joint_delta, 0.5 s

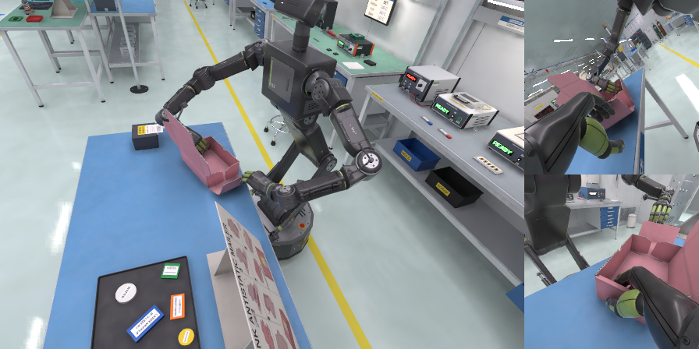R joints 61 27 -78 58 113 -95 -70, 408 -152 34, -51 -14 -85, -29 96 2, 6, tips 14 47 123, 20 69 125, 4 67 124, -12 64 121, -29 66 109. L joints 12 66 -32 96 137 -61 -96, 366 245 76, 7 -51 -86, -10 85 -52, 48, tips 15 -15 124, 21 -79 125, 4 -78 125, -12 -79 121, -28 -81 109. Torso joints 449. Base. Camera 809 883 855, -44 -59 -67, -84 54 8

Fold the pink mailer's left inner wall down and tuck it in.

R492488494469505484500494t503509497i501496499m500500499r500500500l501500500 L489407504472516500460501t500500500i500500500m500500500r500500500l500500500 B500500500
